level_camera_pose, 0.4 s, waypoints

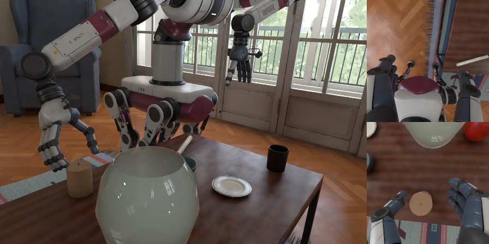R -251 299 619, 43 87 -25, -50 0 -86, 87, tips 0 -53 145, 23 51 147, 0 51 147, -23 51 147. L 238 176 1163, 0 100 0, -63 0 -78, 126, tips 0 76 145, 23 -74 147, 0 -74 147, -23 -74 147. Camera 424, 1 31 95, 100 -5 0
R437575405543587475450500414087t500500500i500500500m500500500r500500500 L559544541500600500437500422126t500500500i500500500m500500500r500500500

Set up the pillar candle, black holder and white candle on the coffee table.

R429577415544587475451500413087t500499500
